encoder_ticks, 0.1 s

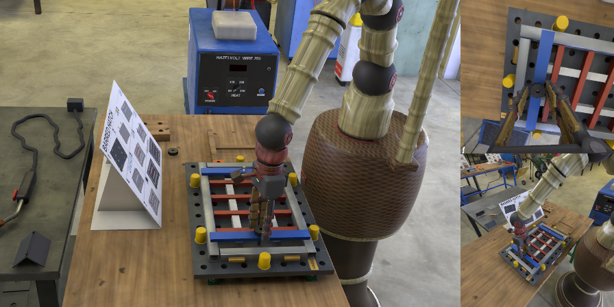R joints -45 17 34 89 0 39 -147, 430 402 105, -1 0 -100, 21 -98 0, 42. Torso joints 290. Base. Camera 694 1383 933, -14 -84 -52, -99 12 7
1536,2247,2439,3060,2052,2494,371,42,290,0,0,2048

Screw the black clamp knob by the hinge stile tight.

1536,2247,2439,3060,2052,2495,371,3,290,0,0,2048
